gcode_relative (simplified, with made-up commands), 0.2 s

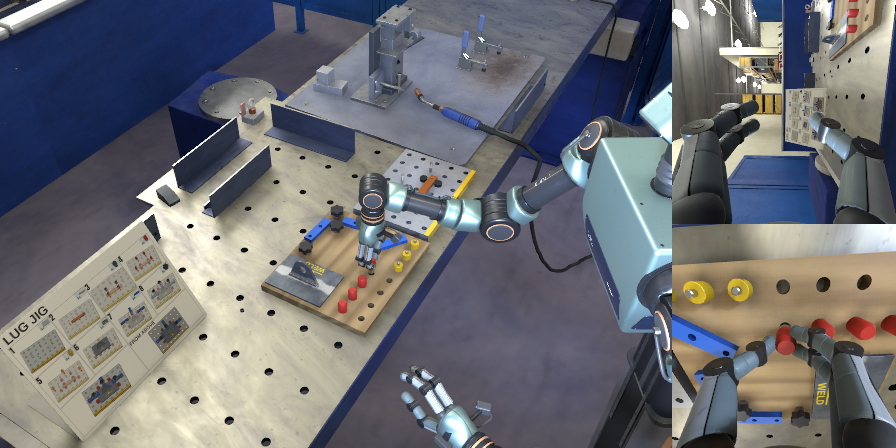R 562 -323 60, 0 0 -100, 50 86 0, 14, tips 0 -16 145, 12 14 146, -12 16 146. L 501 200 256, 65 -76 2, 5 2 -100, 55, tips 0 37 145, 12 -35 146, -12 -35 146. Base. Camera 589 884 1283, 4 -74 -67, -100 -3 -3

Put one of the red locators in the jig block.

T1 G91 G1 X-9.4 Y-18.4 Z14.0 A-0.1 B0.0 C-1.5 S0.0
T1 M100 (thumb) 0.0 3.6 -2.7
T1 M100 (index) 0.0 -3.0 -2.0
T1 M100 (middle) 0.0 -3.0 -1.9
T2 G91 G1 X0.0 Y0.4 Z-0.1 A0.0 B0.0 C0.0 S55.5
